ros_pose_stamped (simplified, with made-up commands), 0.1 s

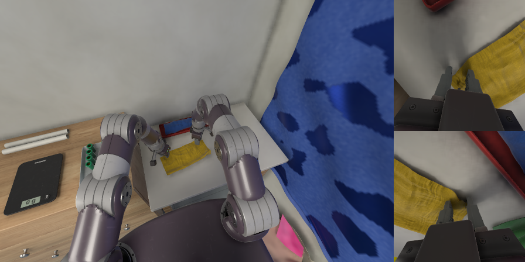R 537 -226 20, 2 0 -100, 78 -63 2, 30. L 513 -15 23, 17 -14 -98, -64 -77 0, 30. Base. Head -20 52. Camera 15 -27 832, 58 -21 -79, -34 -94 0
right_pose: {position: {x: 0.5368, y: -0.2263, z: 0.0203}, orientation: {x: 0.902, y: 0.431, z: 0.010, w: 0.005}}
right_gripper: {position: 0.0300}
left_pose: {position: {x: 0.5134, y: -0.0153, z: 0.0232}, orientation: {x: 0.935, y: -0.337, z: 0.104, w: 0.036}}
left_gripper: {position: 0.0296}
base: {forward: 0.0000, left: 0.0000, turn_left: 0.000}
head: {pan: -0.350, tilt: 0.908}

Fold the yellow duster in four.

right_pose: {position: {x: 0.5367, y: -0.2264, z: 0.0377}, orientation: {x: 0.902, y: 0.431, z: 0.012, w: 0.008}}
right_gripper: {position: 0.0340}
left_pose: {position: {x: 0.5124, y: -0.0152, z: 0.0408}, orientation: {x: 0.935, y: -0.337, z: 0.102, w: 0.036}}
left_gripper: {position: 0.0336}
base: {forward: 0.0001, left: 0.0000, turn_left: 0.000}
